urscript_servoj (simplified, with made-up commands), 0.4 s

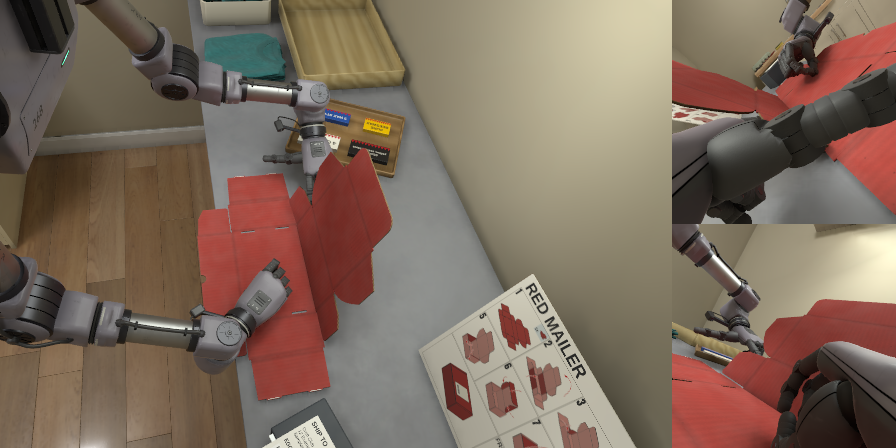R joints -8 -3 81 89 -56 -92, 385 -4 20, 26 69 -68, 54 48 69, 0, tips 17 41 103, 22 58 110, 5 43 74, -11 40 66, -27 38 59. L joints 17 16 64 68 -81 -101, 479 248 12, 14 -24 -96, -10 96 -26, 74, tips 122 -1 32, 30 -139 102, 5 -40 64, -11 -38 59, -28 -45 109. Torso joints 678. Base. Camera 386 -558 986, 12 59 -80, 99 -3 12
right: servoj([-0.1407, -0.0596, 1.4122, 1.5578, -0.9854, -1.6009])
right: rq_move(255)
right: set_thumb([0.017, 0.041, 0.103])
right: set_index([0.022, 0.058, 0.110])
right: set_middle([0.005, 0.043, 0.074])
right: set_ring([-0.011, 0.040, 0.066])
right: set_little([-0.027, 0.038, 0.059])
left: servoj([0.3013, 0.2776, 1.1183, 1.1929, -1.4083, -1.7599])
left: rq_move(60)
left: set_thumb([0.122, -0.001, 0.032])
left: set_index([0.030, -0.139, 0.102])
left: set_middle([0.005, -0.040, 0.064])
left: set_ring([-0.011, -0.038, 0.059])
left: set_little([-0.028, -0.045, 0.109])
set_torso([0.678])
set_base([0.000, 0.000, 0.0000])

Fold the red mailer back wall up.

right: servoj([-0.1186, -0.0526, 1.3413, 1.6146, -0.9995, -1.6720])
right: rq_move(228)
right: set_thumb([0.011, 0.025, 0.108])
right: set_index([0.021, 0.058, 0.110])
right: set_ring([-0.011, 0.040, 0.065])
left: servoj([0.3888, 0.3642, 0.9103, 1.2734, -1.4202, -1.9175])
left: rq_move(54)
left: set_thumb([0.122, 0.000, 0.031])
left: set_index([0.031, -0.145, 0.095])
left: set_middle([0.005, -0.040, 0.063])
left: set_ring([-0.011, -0.037, 0.059])
left: set_little([-0.028, -0.046, 0.110])
set_torso([0.677])
